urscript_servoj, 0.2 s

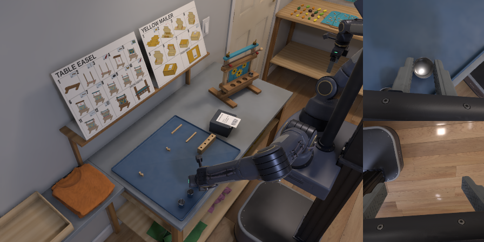R joints 19 -26 -35 119 -29 68 -45, 124 -467 284, 0 0 -100, 0 -100 0, 110. L joints 91 46 45 105 -23 31 -88, 348 449 39, 35 -36 -87, -71 -71 0, 29. Torso joints 552. Base. Camera -70 1116 1159, 45 -57 -69, -79 -62 0
servoj([0.3293, -0.4482, -0.6072, 2.0815, -0.5031, 1.1818, -0.7877]) # right
rq_move(0) # right
servoj([1.5812, 0.8019, 0.7822, 1.8258, -0.4035, 0.5484, -1.5423]) # left
rq_move(189) # left
set_torso([0.552])
set_base([0.000, 0.000, 0.0000])

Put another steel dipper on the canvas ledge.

servoj([1.5857, 0.7853, 0.7921, 1.8307, -0.3955, 0.5594, -1.5393]) # left
rq_move(255) # left
